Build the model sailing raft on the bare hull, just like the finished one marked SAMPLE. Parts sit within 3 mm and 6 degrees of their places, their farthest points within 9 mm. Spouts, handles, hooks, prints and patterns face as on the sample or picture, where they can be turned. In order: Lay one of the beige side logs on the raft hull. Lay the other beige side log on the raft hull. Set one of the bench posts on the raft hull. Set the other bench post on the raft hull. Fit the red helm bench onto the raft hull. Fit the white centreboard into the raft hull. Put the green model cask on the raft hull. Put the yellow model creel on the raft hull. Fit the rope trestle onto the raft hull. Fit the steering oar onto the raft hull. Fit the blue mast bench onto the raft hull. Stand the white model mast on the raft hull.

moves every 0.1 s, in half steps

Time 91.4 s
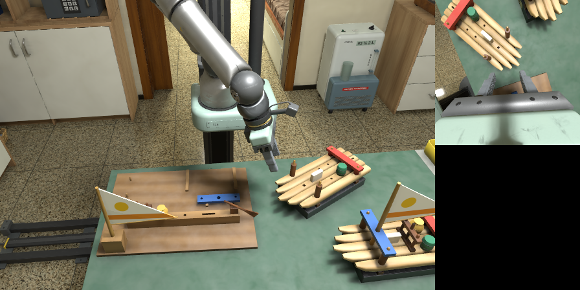C540 R525657417535593492478499402053e454561485

R397506475500510500500e454512521
R397510473501510502500e455514519
R397512473501510502500
R399516472500510500500
R399520474500510500500
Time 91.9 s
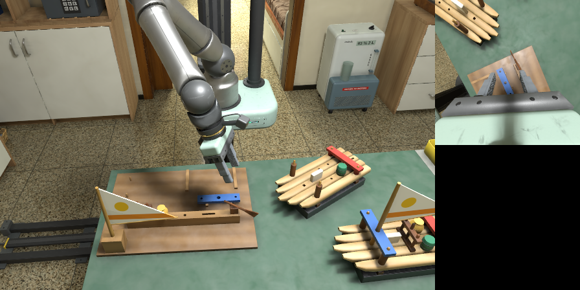C540 R499659410534594489470499405053e441565490

R399522474500510500500
R399526474500510500500
R399530474501510502500
R401532473501510502500
R404532475500510500500
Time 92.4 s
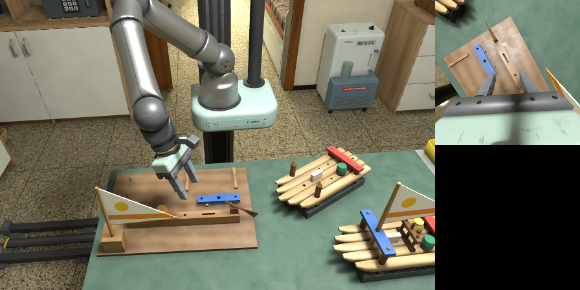C540 R468667402532594486460500408053e431573490

R413530478500508500500e464540498
R429528482500506500500
R453520488500504500500
R471512492
R486506496499502502500
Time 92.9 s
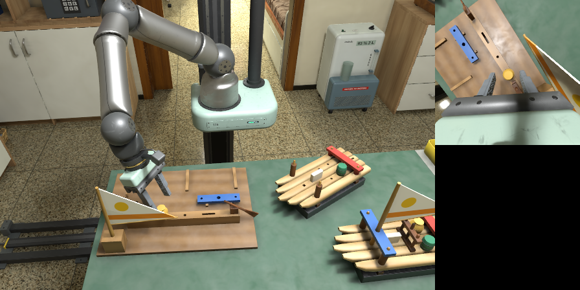C540 R451673398532593485456501410053e424582490

R498502499
hold
hold
hold
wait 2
R501510502
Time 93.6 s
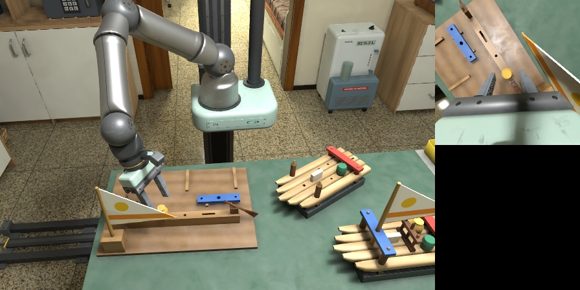C540 R451674398531594484455500411053e424581490

R501524502502500499500
R501538502
R500544500
R502536499
R500524500
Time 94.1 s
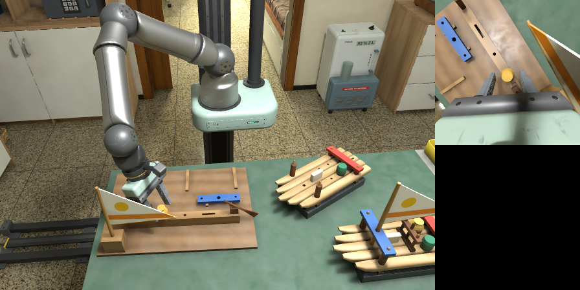C540 R451683398531594485455501411053e423585487

R500512500
R500504500
hold
R500500500500500500465
R500500500
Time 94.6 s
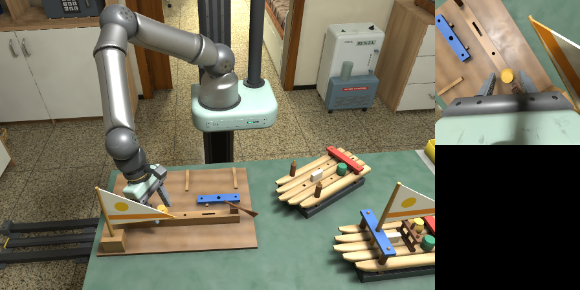C540 R451684398531594485455500411053e423586486

hold
hold
hold
hold
R500488500
R500474500
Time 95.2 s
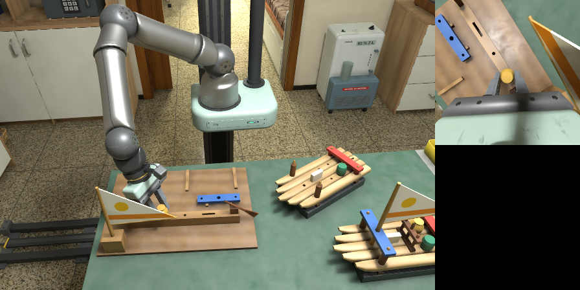C540 R451684399531594485455501411030e423586487

R500456500
R500444500
R501442502
R505448505e505480519
R523456514499498498500
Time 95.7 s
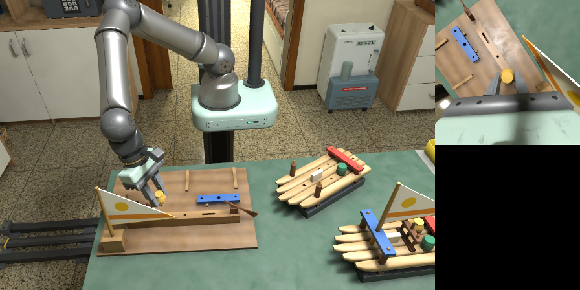C540 R452670399531594485455500411030e425579491

R541460528499496498500
R564462542500492500500
R577464553500490500500
R586468555500490500500
R590470554502490499500
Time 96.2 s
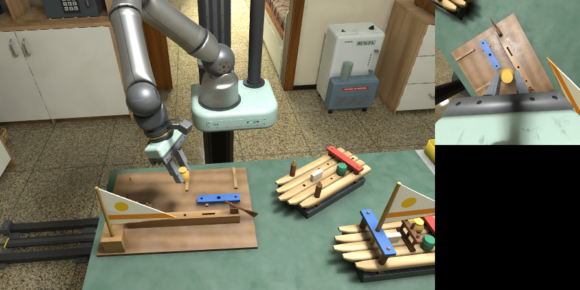C540 R470659411532594486462500408030e433567499

R592474553502490499500
R593480551499490498500
R596484548499490498500e530474512
R597488544500490500500
R601494541502488499500
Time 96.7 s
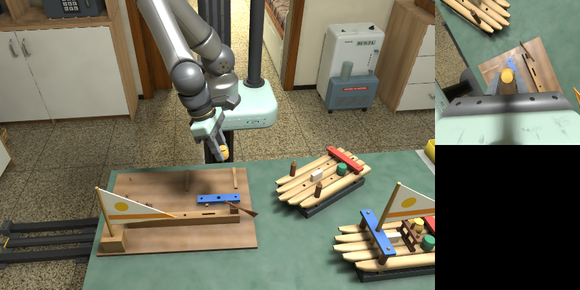C540 R496654424533594489470500405030e443558504

R604498539502488499500
R603502536499490498500
R603506534499490498500
R603512527500488500500
R604516525500488500500
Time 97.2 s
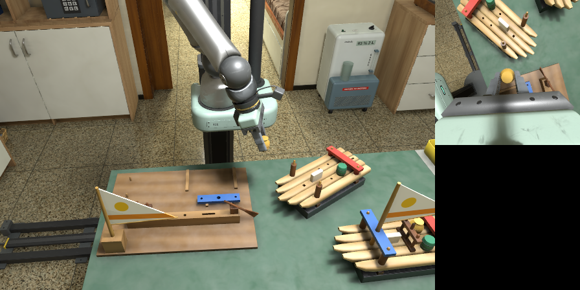C540 R525655434534594494481500402030e456554498

R604520523499490498500
R603524521499490498500
R602526517500490500500
R602530515500490500500
R601534511499490498500
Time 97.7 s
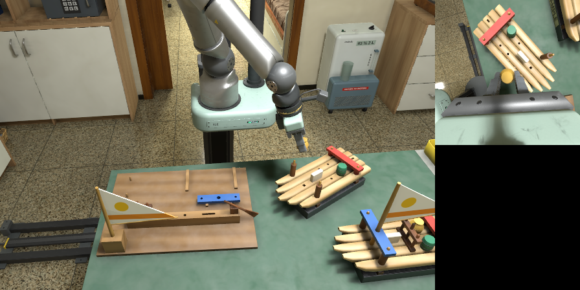C540 R553662439535594497491500400030e472555483

R596534509499492498500
R579528507498494501500
R560522506498494501500
R534516503
R515516500500498500500
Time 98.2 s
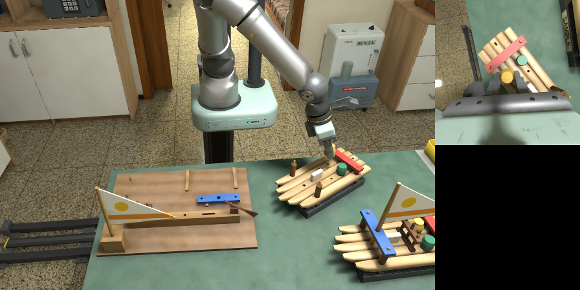C540 R572670440535594499497500400030e487560473

R506518500
R502520499
R500512500
R498504501
hold
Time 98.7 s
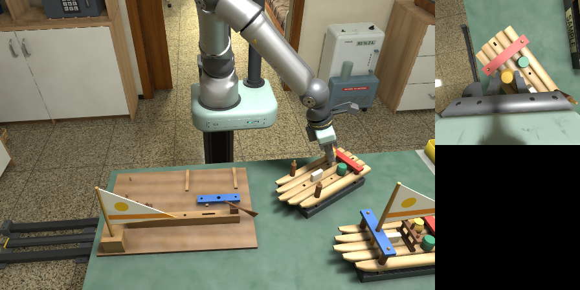C540 R573674441535594499497500400030e489561470

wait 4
R500502500
R501506502
R501508502
R501510502
R501510502
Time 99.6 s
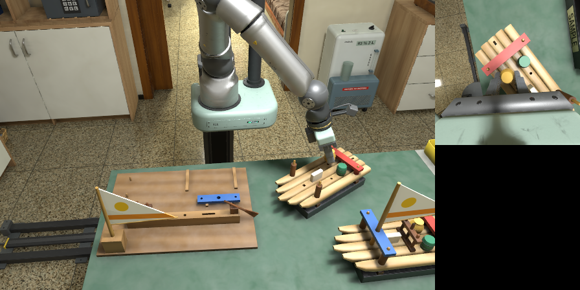C540 R573675441535594499497500400030e489562470

R500510500
R500510500
R500512500
R498512501
R500512500
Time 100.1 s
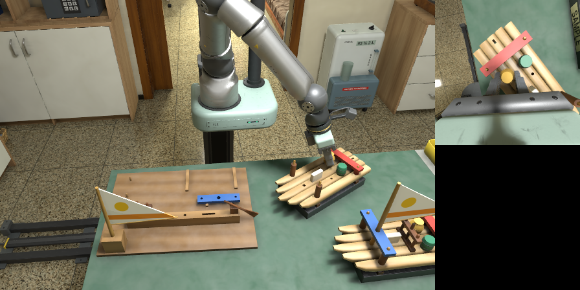C540 R573678441536593499497500400030e490563469

R500512500
R500512500
R500512500
R500514500
R500516500
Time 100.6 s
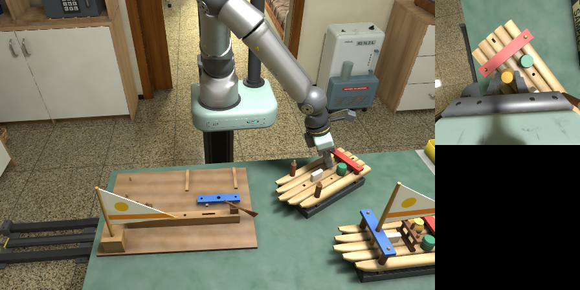C540 R573679441536593499497500400030e491563468

hold
hold
R498508501
R498500501501500502512
hold
R500498500
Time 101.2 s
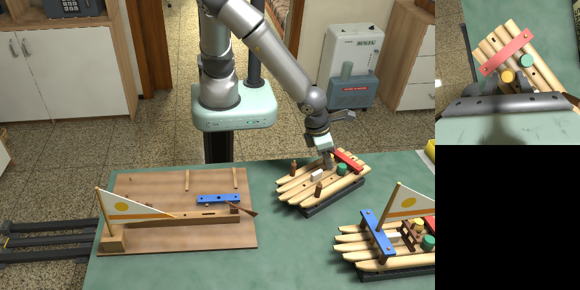C540 R573680441535594499497500400042e491563468

hold
hold
R500488500
R500474500
R500460500e479490514
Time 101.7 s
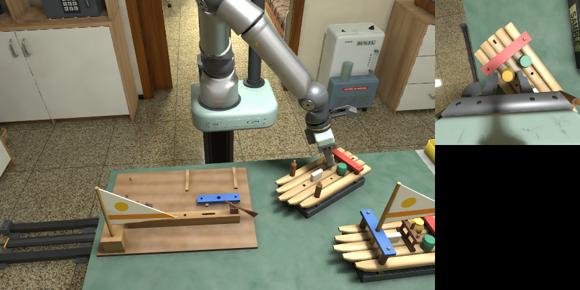C540 R573675441535594499497500400042e490562469

R498450499500502500493
R483454492500510500500
R472464487500520500500
R458472483502528499500
R449476481502534499500
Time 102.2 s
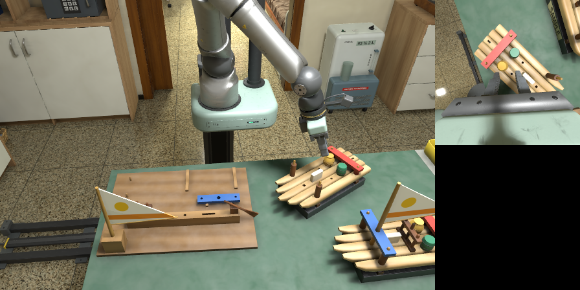C540 R565665438535594493480500402035e484556479

R442476479500538500500
R442478479500538500500
R442480479500538500500
R440480477500540500500
R440480477500540500500
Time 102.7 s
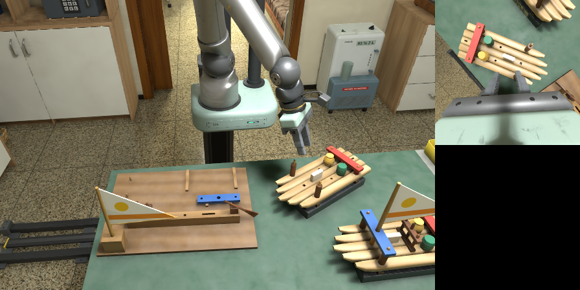C540 R549659432530593481445500416035e482548494

R440482477500538500500
R440486477500538500500
R440486479500538500500
R442486479500538500500
R440488477501538502500
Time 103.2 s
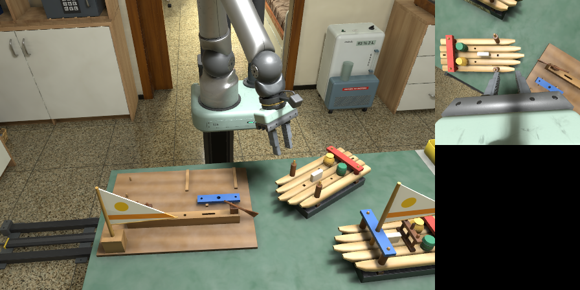C540 R533655426521593471419501442035e485545505

R440490479501538502500
R440492479500538500500
R438492480500538500500
R438494480500540500500
R440494479500540500500
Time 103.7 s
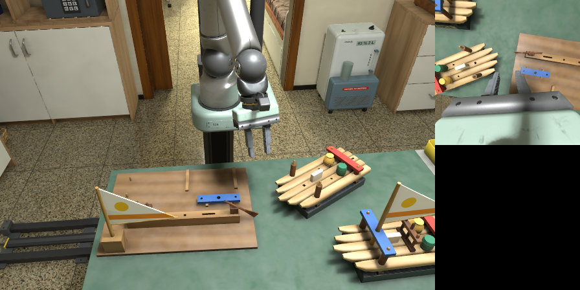C540 R516652420509594466403501476035e487543509

R438496480501538502500
R438498480501538502500
R439500482498538501500
R439500482500538500500
R439502482500538500500
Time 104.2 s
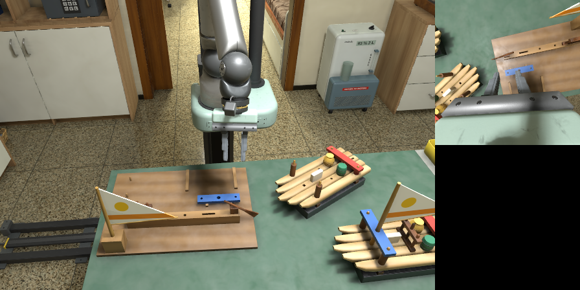C540 R498652415496594465401501513035e486544508

R441504481500538500500
R439504482500540500500
R439504482501540502500
R439506482501538502500
R439508484500538500500
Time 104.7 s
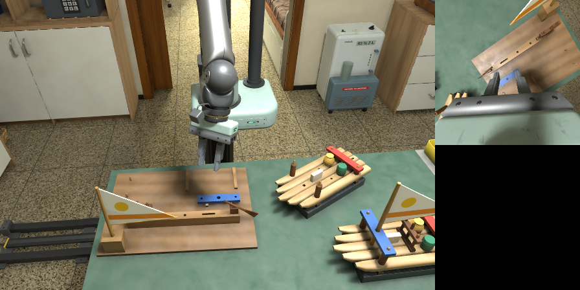C540 R483653411484594469411500545035e484545502

R439510484500538500500e482510472
R439512484498538501500
R439514484498538501500
R441514483500538500500
R441514483500538500500
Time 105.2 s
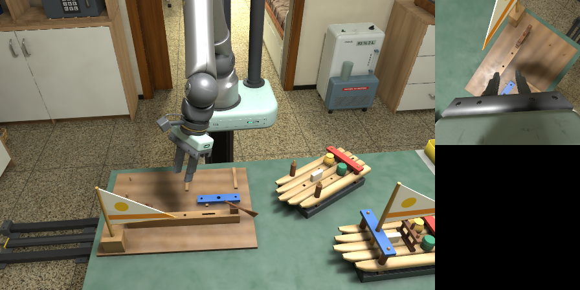C540 R465657406473594477436500577035e480549493

R441516483500540500500
R441518483501540502500
R441520483501538502500
R442520485500538500500
R442520485500538500500
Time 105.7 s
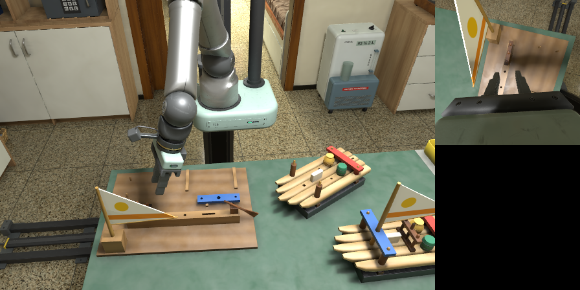C540 R448662401467594489469500595035e476555482

R442522485500538500500
R448520485500534500500
R455516488500528500500e480524472
R471510492500520500500e484518481
R482506497498512501500e492510488
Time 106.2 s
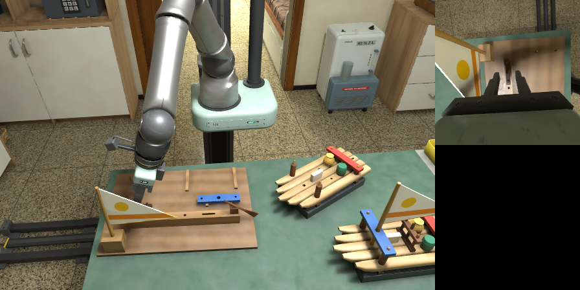C540 R437667398465594499495500600035e471562474

R491502498
R496500499501502502500
hold
hold
hold
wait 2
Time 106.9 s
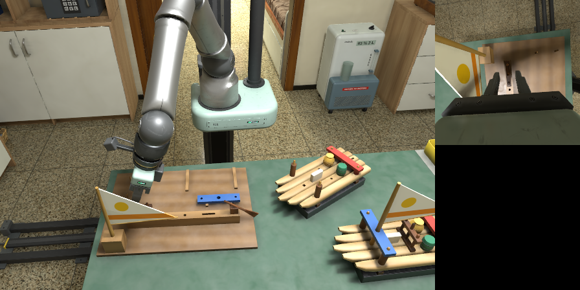C540 R436667398464593499497500600035e471562473

R502508501
R502516501499500498500
R500528500
R498538501
R500540500
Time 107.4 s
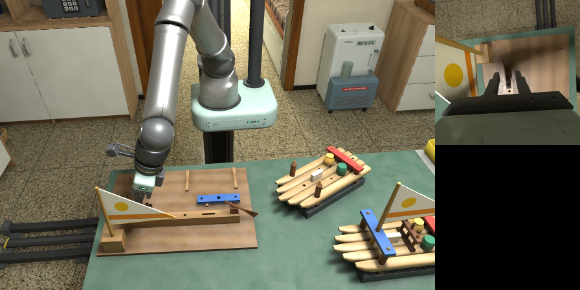C540 R436673398465594499497500600035e471564470

R501534502
R500524500
R502516499
R502508499
hold
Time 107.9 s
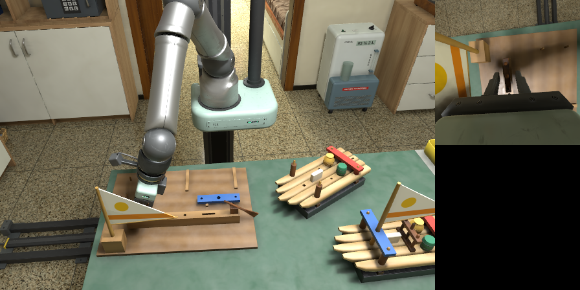C540 R436679398465594499497500600035e471566468

hold
R500500500500500500466
hold
hold
hold
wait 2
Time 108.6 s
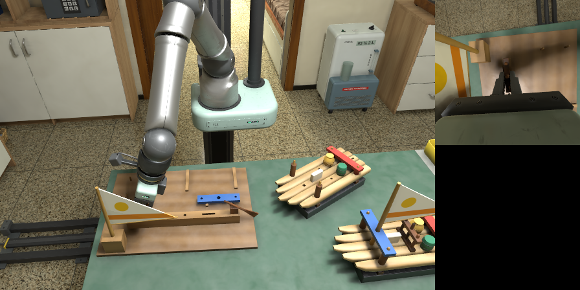C540 R436679398465594499497500600011e471566468

R500490500
R500476500
R500458500
R500446500
R508446500500496500500
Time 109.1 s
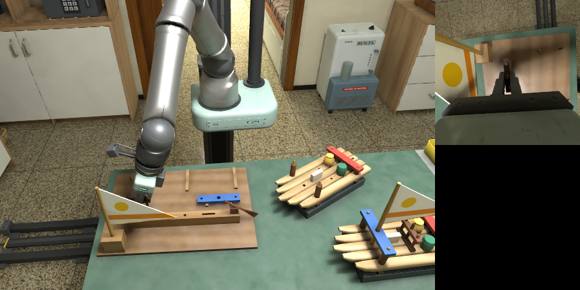C540 R436670398465594499497500600011e472563471

R521452500500490500500
R541452499500482500500e511474532
R560450498500474500500e516472537
R574450498501468502500e523472539
R583450500500464500500
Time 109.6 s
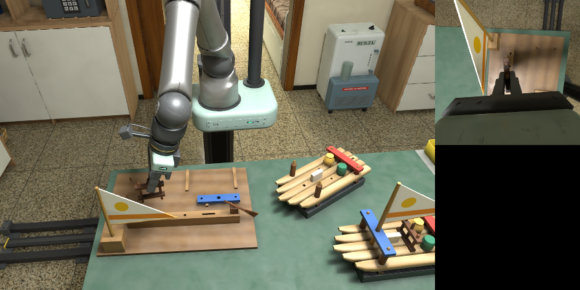C540 R449657398466594492477500597011e476556481

R584454502500464500500
R582458504500464500500
R584464504500464500500
R583468506502464499500
R583472506502464499500
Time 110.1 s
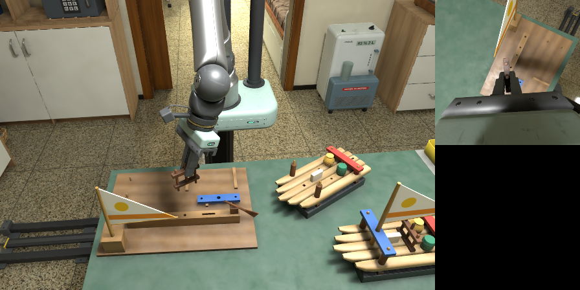C540 R470646399470593481448500585011e483550491

R583474508500464500500
R582478510500464500500
R580484513500464500500
R581488515500462500500
R583490516500462500500
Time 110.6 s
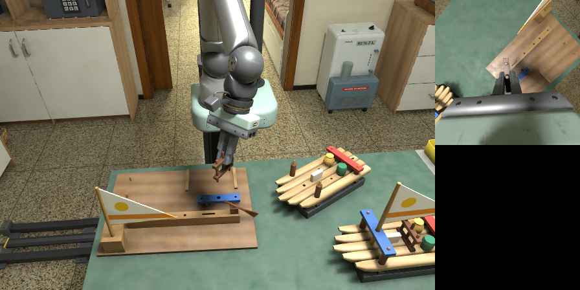C540 R495640402479593471419500559011e488546498

R582496519499464498500
R580502519499464498500
R579504522500464500500
R579508524500464500500
R580514528500464500500
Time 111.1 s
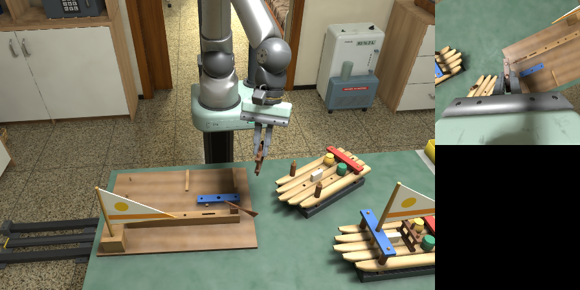C540 R518640407490593465404500527011e491545502

R578516528500464500500e501500498
R578520528502462499500
R577526531502462499500
R580530534500464500500
R577534537500464500500
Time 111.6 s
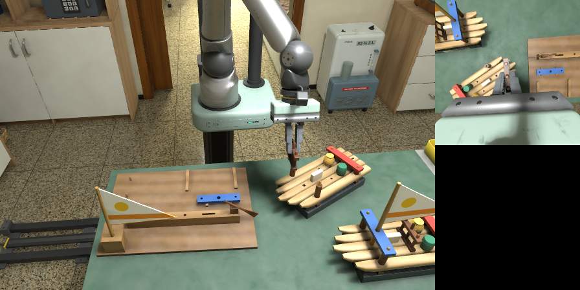C540 R540647416502593465400499492011e493546500

R577538537499464498500
R575542539499464498500
R576546541500462500500
R574552542500464500500
R564554536500470500500
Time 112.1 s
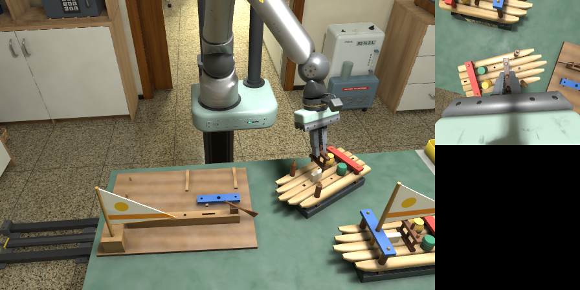C540 R561659427515593467409499458011e498549492

R550550530500476500500
R530538517500484500500
R513526509
R503514503502498499500
hold
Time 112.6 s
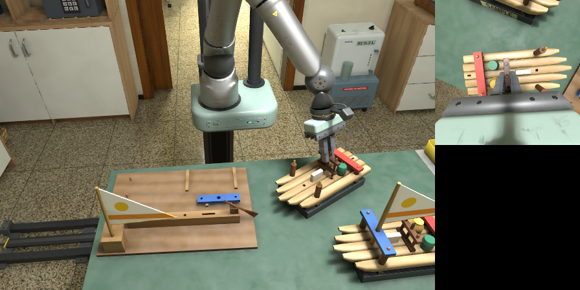C540 R568668431519594470416500446011e502552486

hold
hold
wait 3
R500502500
R502506499499500498500
R502510499
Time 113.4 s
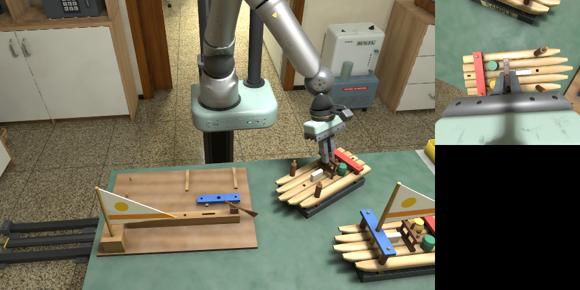C540 R568669431519593470416500446011e502552486

R500510500
R500510500
R500512500
R500512500
R500512500
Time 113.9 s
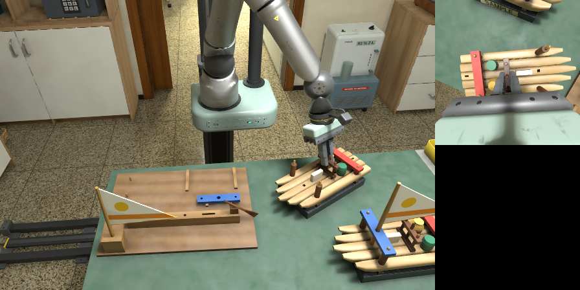C540 R568672431519593470416500446011e504553484

R500514500
R502516499
R502516499
R502514499
R500516500
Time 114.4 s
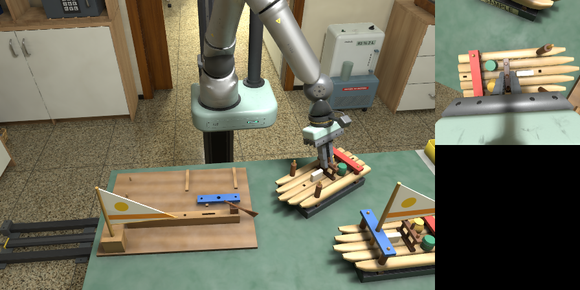C540 R568674431519593470416500446011e505554483

R499520498
R499522498
hold
hold
R500512500
R500502500502500501510e492504492
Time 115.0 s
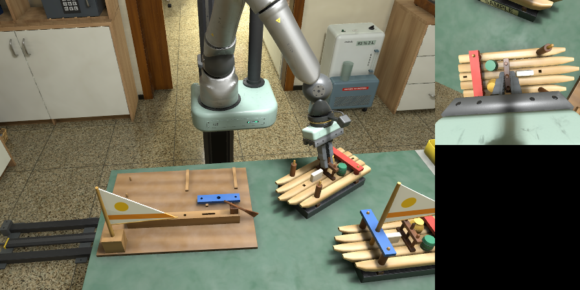C540 R568674431520593469416500446011e505554484

R500500500502500501507
R499496498
R500488500
R500476500
R500458500
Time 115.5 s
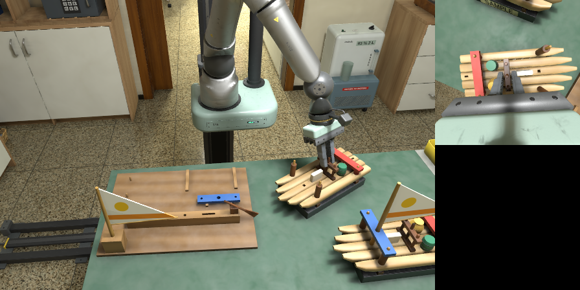C540 R568672431519593470416500446018e503553484

R498448499500498500516
R486452494500494500500
R472464487500488500500
R450474477500478500500
R431482467500470500500
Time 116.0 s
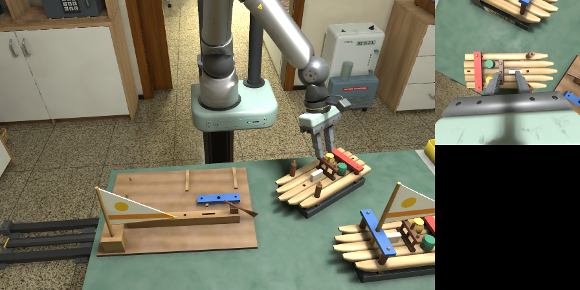C540 R562660428522593472421500438034e492550489

R419490462500466500500
R419496462501464502500e404522475
R416500461501462502500
R414506460500462500500
R414510460500462500500
